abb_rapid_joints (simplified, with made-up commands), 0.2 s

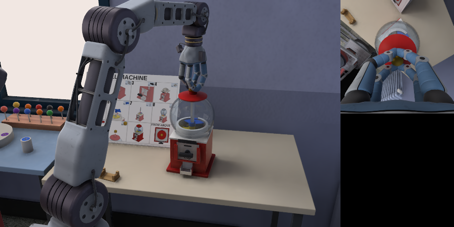R joints 24 19 78 0 83 17, 820 -228 322, -1 0 -100, 75 -66 -1, 0, tips 19 -4 145, 18 3 144, -18 4 144, -18 -2 144. Torso joints 271. Base. Camera -308 -373 728, 89 18 -41, 19 -98 -1
MoveAbsJ [24.4,18.9,78.2,0.0,83.3,16.8], v10, fine, tool0;
g_MoveTo 0.0;
Set_thumb [19.1,-3.6,145.1];
Set_index [18.4,2.7,144.4];
Set_middle [-18.4,4.2,144.3];
Set_ring [-18.4,-2.3,143.7];
Set_torso [271.0];
Set_base [0.0,0.0,0.0];

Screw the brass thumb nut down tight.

MoveAbsJ [24.2,18.9,77.9,-0.3,83.5,44.9], v10, fine, tool0;
Set_thumb [18.2,25.9,123.7];
Set_index [18.4,-36.2,112.5];
Set_middle [-18.4,-33.9,113.3];
Set_ring [-18.4,34.5,113.8];
Set_base [0.0,0.1,0.0];
